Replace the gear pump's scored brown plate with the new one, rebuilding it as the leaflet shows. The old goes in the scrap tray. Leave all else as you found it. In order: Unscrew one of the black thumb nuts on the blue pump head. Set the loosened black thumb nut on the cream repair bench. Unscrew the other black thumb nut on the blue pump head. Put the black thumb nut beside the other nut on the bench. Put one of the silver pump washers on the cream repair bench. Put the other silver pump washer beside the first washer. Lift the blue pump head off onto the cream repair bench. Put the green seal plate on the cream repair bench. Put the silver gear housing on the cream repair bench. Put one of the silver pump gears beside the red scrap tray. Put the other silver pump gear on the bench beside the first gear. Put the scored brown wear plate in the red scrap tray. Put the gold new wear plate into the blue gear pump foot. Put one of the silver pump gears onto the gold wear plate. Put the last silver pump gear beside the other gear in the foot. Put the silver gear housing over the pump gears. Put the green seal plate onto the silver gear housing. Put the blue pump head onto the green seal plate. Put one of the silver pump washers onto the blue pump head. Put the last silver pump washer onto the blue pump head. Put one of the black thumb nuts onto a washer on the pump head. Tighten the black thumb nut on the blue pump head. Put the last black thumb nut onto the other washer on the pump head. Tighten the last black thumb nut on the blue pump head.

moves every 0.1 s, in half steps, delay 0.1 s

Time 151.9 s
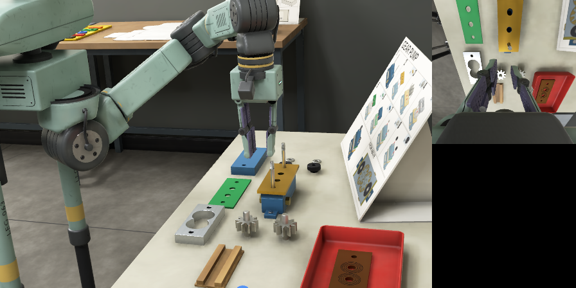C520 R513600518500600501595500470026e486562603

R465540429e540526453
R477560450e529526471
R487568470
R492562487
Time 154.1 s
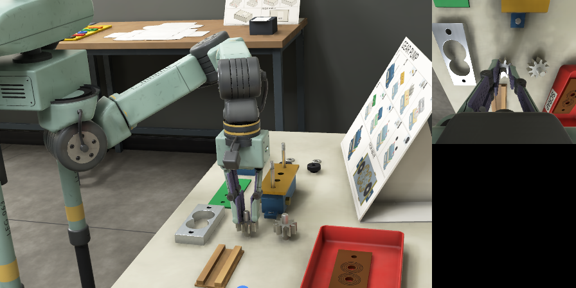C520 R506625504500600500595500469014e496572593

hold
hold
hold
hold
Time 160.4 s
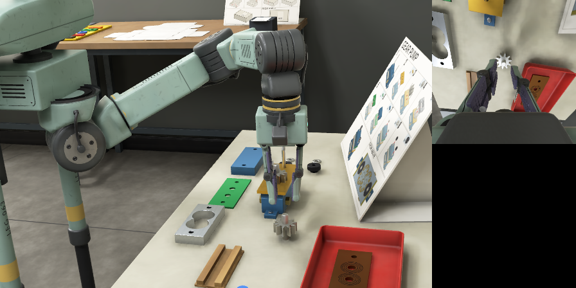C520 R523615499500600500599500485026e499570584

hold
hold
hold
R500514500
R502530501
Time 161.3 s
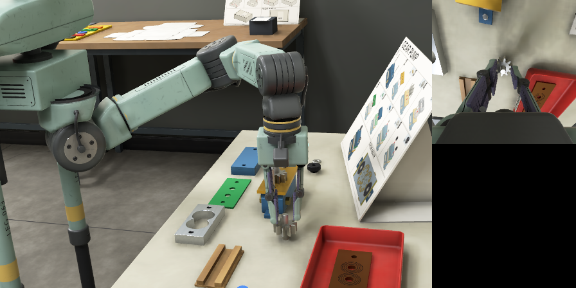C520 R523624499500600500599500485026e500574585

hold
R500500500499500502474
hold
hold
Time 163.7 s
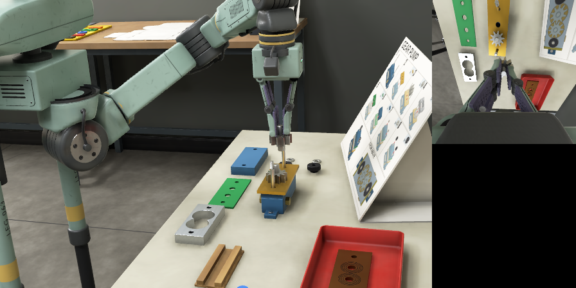C520 R525592530500600499597500475009e486566606

R504530585502508501500e455510564
R503556552502506501500e461506549
R502574521
R500572503
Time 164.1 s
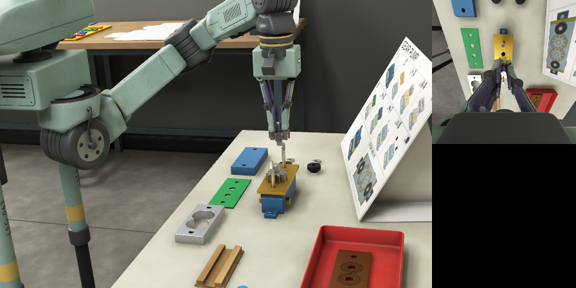C520 R526598544500600500595500470009e480568615

R500556500
R498530499
hold
hold
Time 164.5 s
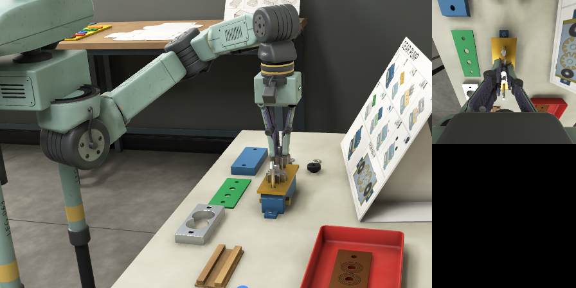C520 R526610544500600500595500469009e480574618

hold
R500500500
R500502500500498500500
R500506500
R500508500
R500510500
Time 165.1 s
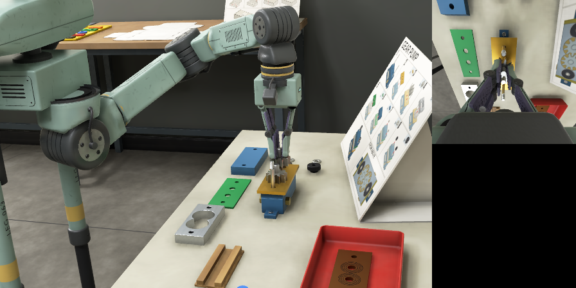C520 R526610544500600500595500470009e480574618

R500510500
R500510500
R500508500
R500508500
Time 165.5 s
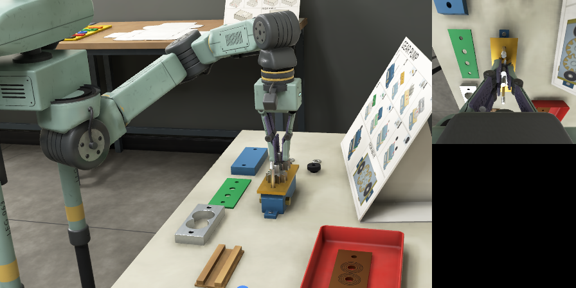C520 R526613544500600500595500470009e481575619

R500510500
R500510500
R500510500
R499508502
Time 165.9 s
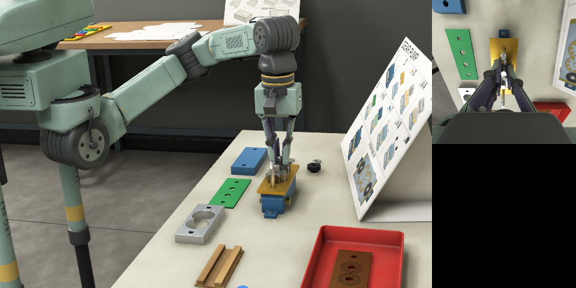C520 R526615544500600500595500470009e481576619

hold
R500502500500500500500
hold
hold
R500504500500500500517
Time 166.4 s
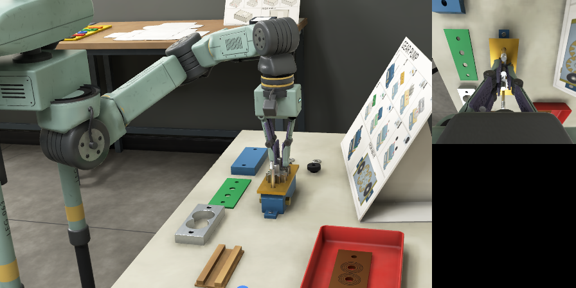C520 R526616544500600500595500470009e480577619

hold
R500502500
hold
hold
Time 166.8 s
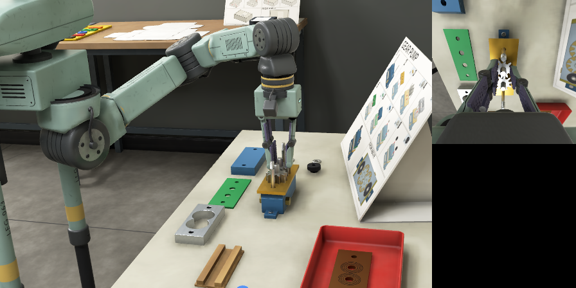C520 R526616544500600500595500470026e480577619

hold
R500490500
R500472500
R497444498500500500540
R492422494500500500540
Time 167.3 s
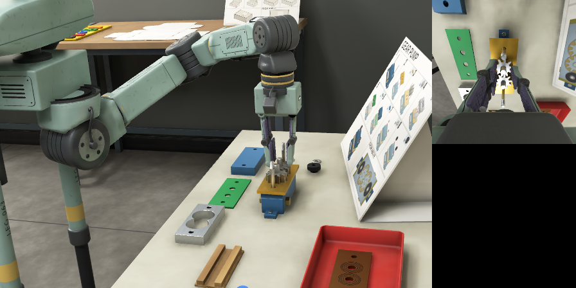C520 R526613544500600500595500470026e480575619

R473428480500500500540
R444458458500500500539
R423486443
R414496438
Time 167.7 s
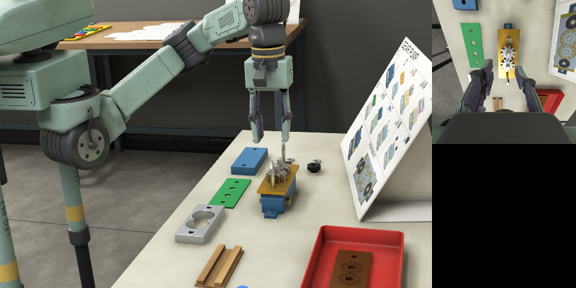C520 R518600538500600500596500470051e479567615

R411500436
R412500437
R417506438
R417514441e529500464
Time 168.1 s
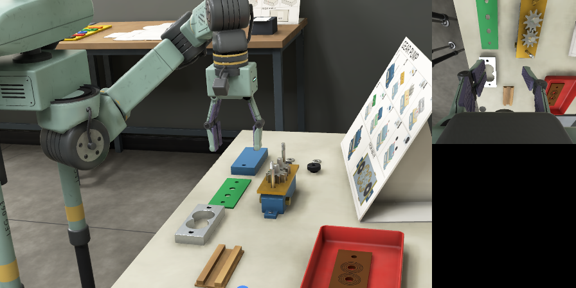C520 R502600527501600500596499470070e480563611

R428532449e537516467
R447554461499502502500e528516476
R466572475
R482580487e520532497
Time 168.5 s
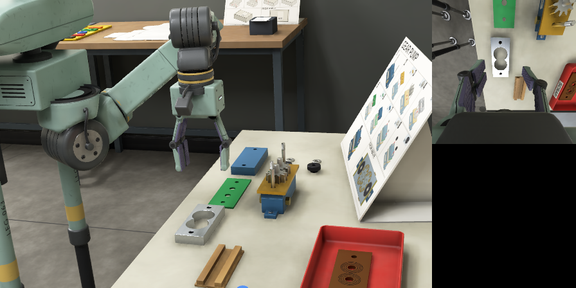C520 R487606516501600500595499470070e485563605

R494574495e530556500
R498562499e530560500
R500540500
R500518500
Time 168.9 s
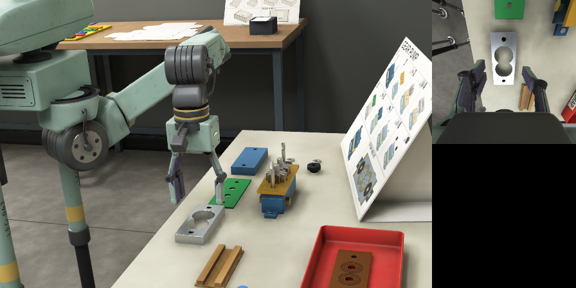C520 R485622515500600500595500470070e491573604

hold
hold
R500512500
R500524500
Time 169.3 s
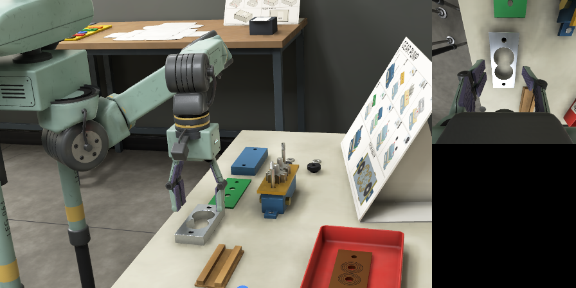C520 R485623515500600500595500470070e491574604

R500530500
R500528500
R500526500
R498526499
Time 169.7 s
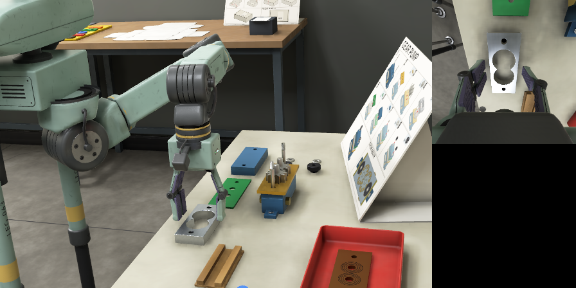C520 R485630515500600500595500470070e492576605

R500516500
hold
hold
R500500500500500500476
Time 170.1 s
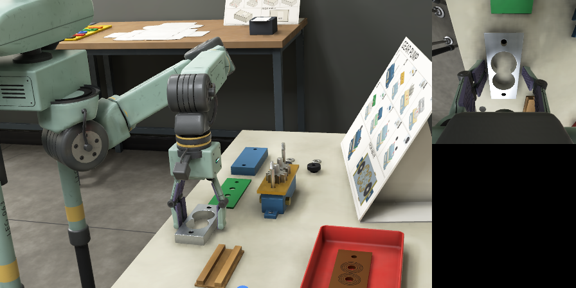C520 R485632515500600500595500470070e492577605

hold
hold
hold
hold
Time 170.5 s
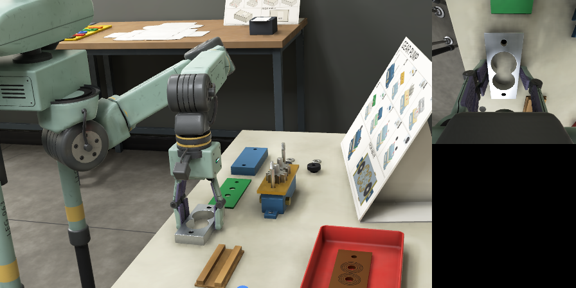C520 R485632515500600500595500470056e492577605

hold
hold
hold
hold
